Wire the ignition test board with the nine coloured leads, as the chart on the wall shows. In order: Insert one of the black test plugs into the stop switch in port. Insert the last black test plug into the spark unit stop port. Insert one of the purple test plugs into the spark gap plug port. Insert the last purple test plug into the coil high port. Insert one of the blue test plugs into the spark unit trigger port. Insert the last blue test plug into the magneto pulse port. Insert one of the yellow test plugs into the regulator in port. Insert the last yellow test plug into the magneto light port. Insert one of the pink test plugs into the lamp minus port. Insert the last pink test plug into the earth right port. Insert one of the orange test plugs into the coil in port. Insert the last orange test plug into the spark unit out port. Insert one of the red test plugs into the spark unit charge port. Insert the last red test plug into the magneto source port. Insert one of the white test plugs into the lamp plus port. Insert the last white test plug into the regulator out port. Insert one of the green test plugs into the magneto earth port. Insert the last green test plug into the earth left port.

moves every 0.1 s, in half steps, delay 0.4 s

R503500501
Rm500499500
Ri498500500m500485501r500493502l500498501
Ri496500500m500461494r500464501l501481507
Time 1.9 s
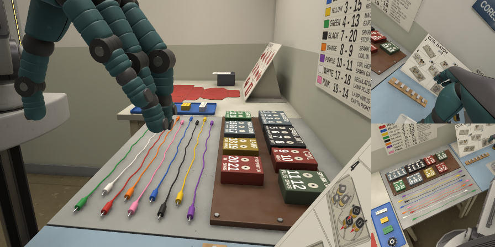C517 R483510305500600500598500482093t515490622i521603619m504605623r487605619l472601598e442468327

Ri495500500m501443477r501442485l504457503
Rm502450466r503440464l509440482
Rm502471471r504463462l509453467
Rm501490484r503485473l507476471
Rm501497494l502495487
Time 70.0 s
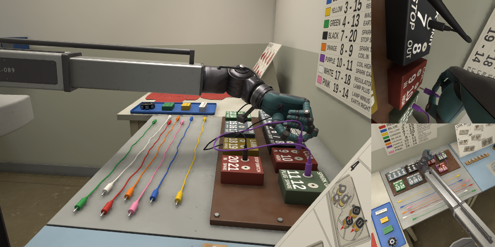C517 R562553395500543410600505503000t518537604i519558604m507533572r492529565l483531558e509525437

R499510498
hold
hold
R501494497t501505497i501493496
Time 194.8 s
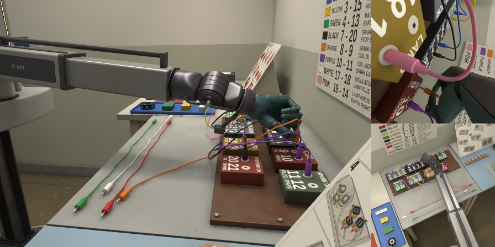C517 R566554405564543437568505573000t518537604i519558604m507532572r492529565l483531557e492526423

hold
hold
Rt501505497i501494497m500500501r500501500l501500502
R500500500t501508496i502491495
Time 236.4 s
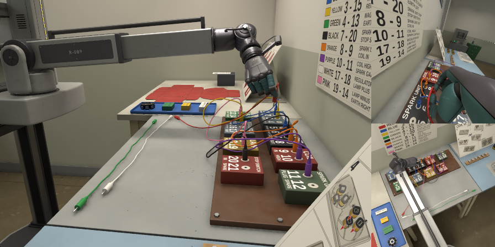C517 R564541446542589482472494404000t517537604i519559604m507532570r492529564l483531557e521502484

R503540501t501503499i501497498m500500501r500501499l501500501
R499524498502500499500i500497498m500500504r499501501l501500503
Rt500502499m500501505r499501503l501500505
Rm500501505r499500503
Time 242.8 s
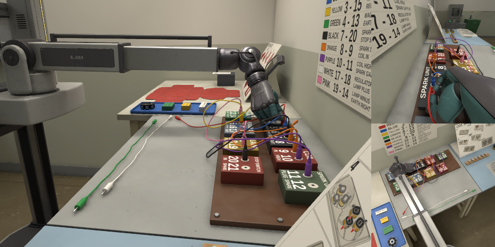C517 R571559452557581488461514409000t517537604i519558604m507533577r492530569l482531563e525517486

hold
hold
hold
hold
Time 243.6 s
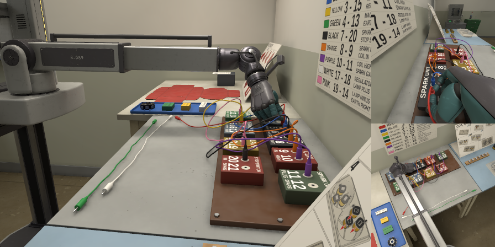C517 R571559452557581488461514409000t517537604i519558604m507533577r492530569l482531563e525517486

hold
hold
Rm500500501r499500500l501500501
Rt500501499i500499499r499500499l501500500
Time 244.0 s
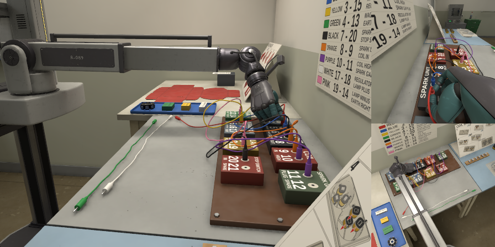C517 R571559452557581488461514409000t517537604i519558604m507533577r492530569l482531563e525517486

Rt500499501i500498500m499503510r499502508l500501508
R499500498503500497500t500502501i500497500
R497500497i500497500
Rt500503501i500496500
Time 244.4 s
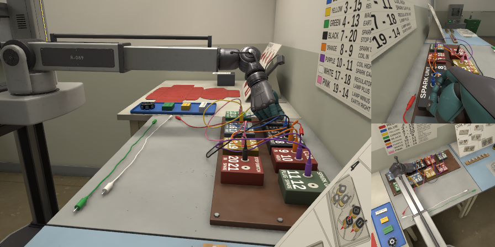C517 R571559452557581488461514409000t517541603i519556602m507533577r492530570l482531563e525517486

Ri501496499
Ri501496498
Rt500498499i499503500
Rt501495500i499507501
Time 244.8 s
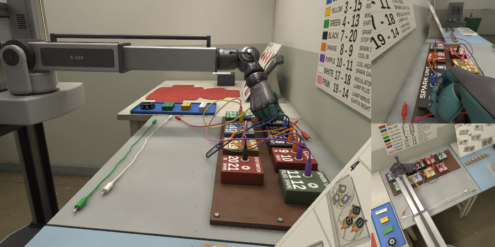C517 R570559452558581489461515409000t517542604i520554603m506536586r491532578l482532570e524517486

Rt500492499i498509501
Rt500491499i499509501
Rt500494500
Rt500497500
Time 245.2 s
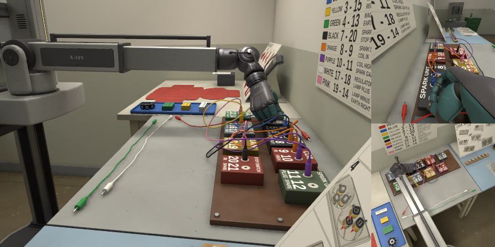C517 R570559452558581489461515409000t517541605i519554603m506536587r491532578l482532570e524517486

hold
hold
hold
hold
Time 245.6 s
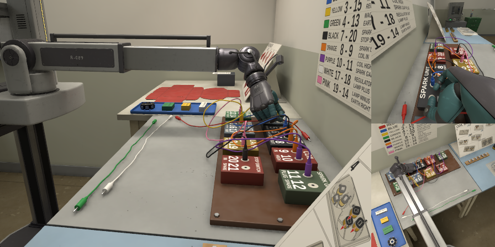C517 R570559452558581489461515409004t517531604i518564605m506536587r491532578l482532570e524517486

R499498498
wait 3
R499476498
R501450497
R503442501499494503500
R506452504496486506500
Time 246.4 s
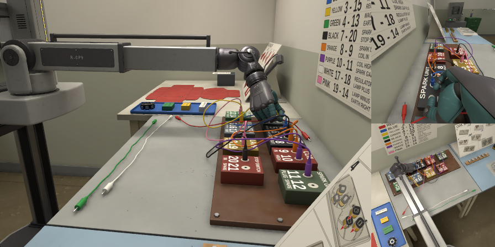C517 R570559451558581489461515409004t517531604i518564605m506536587r491532578l482532570e524516486

R510472507496478511500
R514492511496472515500
R515502513494468516500
R515504513494466516500
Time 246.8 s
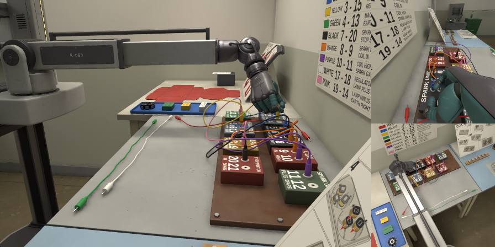C517 R570550452558581490463515408004t517531604i518565605m506536587r491532578l482532570e524509485

R514504511494466516500
R514504511492466517500
R515504513492468517500
R517504512494468516500
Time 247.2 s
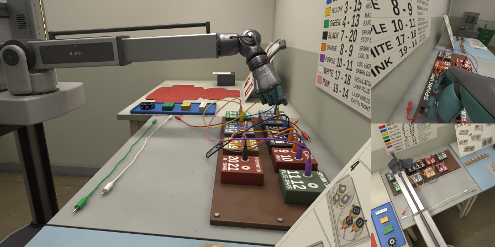C517 R573547454550587497481508402004t517531604i518565605m506536587r491532578l482532570e525506486

R515504513494468516500
R514508511496470515500
R510518508497476512500
R507530506497482508500
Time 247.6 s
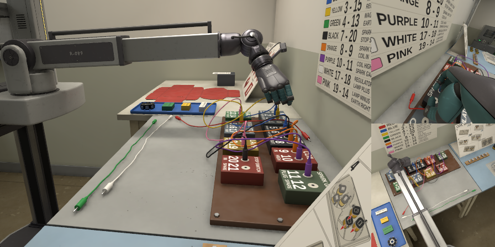C517 R575549458538592503505502400004t517531604i518565605m506536587r491532578l482532570e526505485

R503538503
R500538500501498502500
R499524498
hold
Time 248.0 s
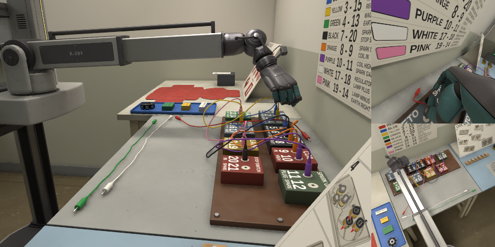C517 R578551461526596507527500404004t517531604i518565605m506536587r491532578l482532570e529506485

hold
hold
R501516502
R502532504
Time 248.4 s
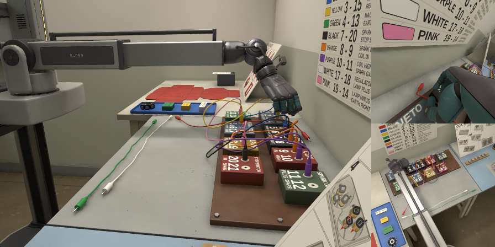C517 R578558461524597507531500405004t517531604i518565605m506536587r491532578l482532570e529512485

R503534501
R502526499
R499516498
hold
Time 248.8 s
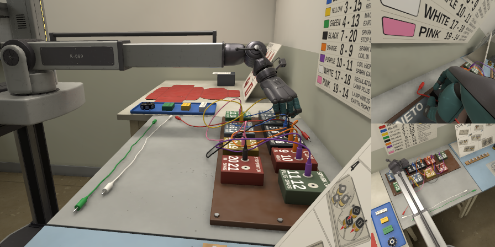C517 R578561462524597507531500405004t517531604i518565605m506536587r491532578l482532570e529513485

Rt500501501i500499500
Rt499504501i500496500
Ri500496500
Rt500504500i501495499
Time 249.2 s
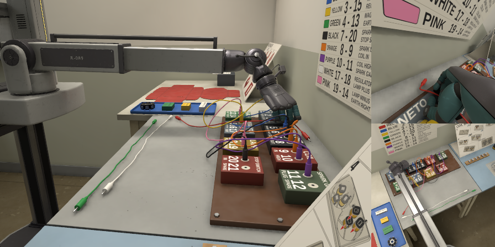C517 R579565462524597507531500405004t518531603i518565605m506536587r491532578l482532570e530518485

Ri501495499
Ri501495499
Rt499502501i500495499
Rt499503501i500495499
Ri501495499
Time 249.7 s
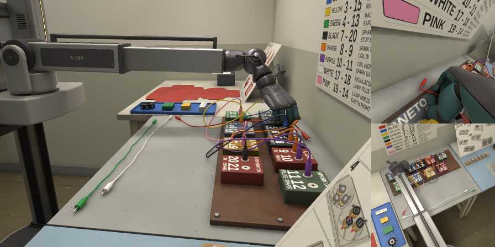C517 R579565462524597508530500405000t518535604i519560604m506536587r491532578l482532570e530518485

Rt500503500i501495498
Rt500504500
hold
hold
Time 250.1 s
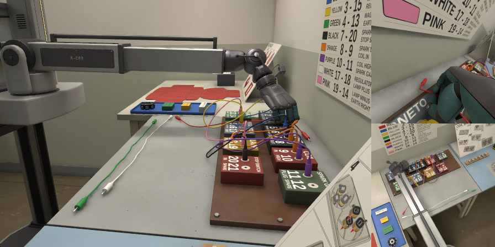C517 R579565462524597507530500405000t518538604i519554603m506536587r491532578l482532570e530518485

Rt500500499
Rt500505497i501493495m500499497r500499497l501500498
Rt501509494i502490492m500498496r500499496l502499496
R502496499t501511493i502489491m500498496r500499496
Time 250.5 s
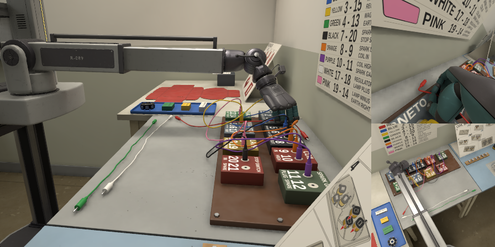C517 R579565462524597507530500405000t518539604i520553603m506536587r491532578l482532570e529518485

R502476499t501511494m500498496r500499496l502500496
R499450498t501509495i501491493m501498496r500499496l501499496
R499426498t501506498i501495496m501499496r500499496l501499496
R499408498t501505498i501495497m500499496r500499496l501500496
